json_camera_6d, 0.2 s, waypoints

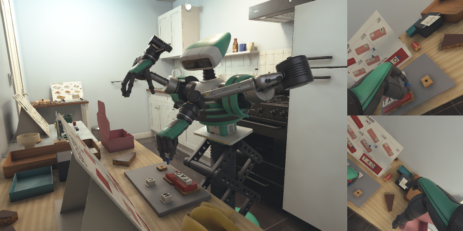R -134 -92 929, 4 98 19, -81 14 -57, 96, tips 15 -12 123, 21 106 124, 4 106 125, -13 107 122, -28 104 102. L -21 144 793, -1 99 16, 87 -7 49, 0, tips 15 -35 124, 16 -57 126, 7 -44 66, -9 -40 58, -21 -40 53. Base. Camera 371, -4 -98 -19
{"right": {"position": [-0.134, -0.092, 0.929], "rotation": [0.587, 0.132, -0.798, -0.808, 0.141, -0.571], "gripper": 0.096, "thumb": [0.015, -0.012, 0.123], "index": [0.021, 0.106, 0.124], "middle": [0.004, 0.106, 0.125], "ring": [-0.013, 0.107, 0.122], "little": [-0.028, 0.104, 0.102]}, "left": {"position": [-0.021, 0.144, 0.793], "rotation": [-0.492, -0.147, 0.858, 0.870, -0.071, 0.487], "gripper": 0.000, "thumb": [0.015, -0.035, 0.124], "index": [0.016, -0.057, 0.126], "middle": [0.007, -0.044, 0.066], "ring": [-0.009, -0.040, 0.058], "little": [-0.021, -0.040, 0.053]}, "base": [0.000, 0.000, 0.000]}

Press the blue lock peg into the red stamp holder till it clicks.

{"right": {"position": [-0.134, -0.092, 0.928], "rotation": [0.587, 0.133, -0.798, -0.809, 0.140, -0.571], "gripper": 0.096, "thumb": [0.015, -0.012, 0.123], "index": [0.021, 0.106, 0.124], "middle": [0.004, 0.106, 0.125], "ring": [-0.013, 0.107, 0.122], "little": [-0.028, 0.104, 0.102]}, "left": {"position": [-0.002, 0.154, 0.760], "rotation": [-0.492, -0.145, 0.858, 0.870, -0.073, 0.487], "gripper": 0.000, "thumb": [0.017, -0.052, 0.119], "index": [0.019, -0.040, 0.119], "middle": [0.007, -0.044, 0.064], "ring": [-0.010, -0.040, 0.058], "little": [-0.021, -0.041, 0.052]}, "base": [0.000, 0.000, 0.000]}
